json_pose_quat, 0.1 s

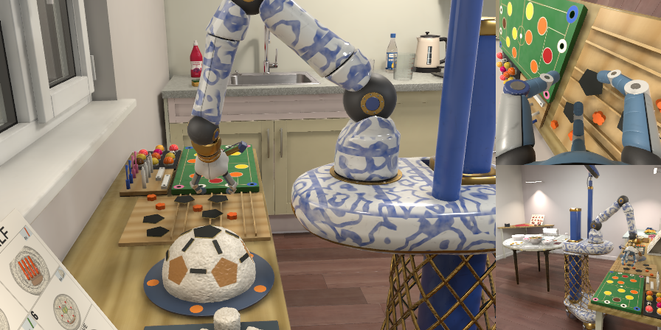R 407 -233 69, -7 -64 -77, 10 76 -64, 65, tips 0 -41 146, 35 21 147, -35 21 147. Base. Camera 352 1041 536, -2 -95 -31, -100 3 -2
{"arm": {"position": [0.407, -0.233, 0.069], "rotation": [0.018, -0.059, -0.938, 0.342], "gripper": 0.065, "thumb": [0.000, -0.041, 0.146], "index": [0.035, 0.021, 0.147], "middle": [-0.035, 0.021, 0.147]}, "base": [0.000, 0.000, 0.000]}

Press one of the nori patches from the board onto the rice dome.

{"arm": {"position": [0.404, -0.240, 0.056], "rotation": [0.020, -0.049, -0.935, 0.349], "thumb": [0.000, -0.040, 0.147]}}
